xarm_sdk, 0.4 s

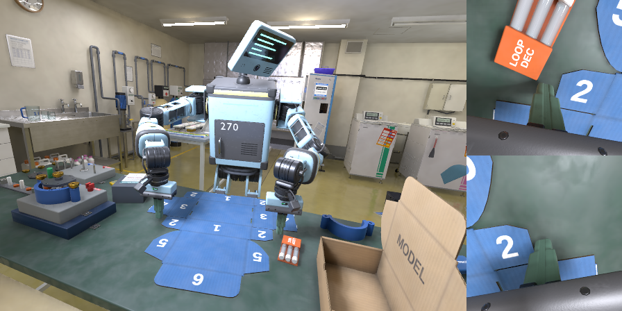R 597 -206 25, 0 -1 -100, 0 -100 1, 0. L 596 212 27, 0 -1 -100, 0 -100 1, 0. Base. Camera 1256 126 449, -96 -12 -27, -14 99 6
right.set_servo_cartesian([597.1, -206.3, 25.1, 179.7, 0.1, 0.2])
right.set_gripper_position(0)
left.set_servo_cartesian([595.5, 211.8, 26.6, 179.6, -0.2, 0.2])
left.set_gripper_position(0)
base.move(0.0, 0.0, 0.0)

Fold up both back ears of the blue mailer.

right.set_servo_cartesian([595.4, -200.8, 10.2, 179.7, 0.1, 0.2])
left.set_servo_cartesian([594.3, 205.1, 11.7, 180.1, -0.2, 0.2])
base.move(-0.2, 0.0, 0.0)
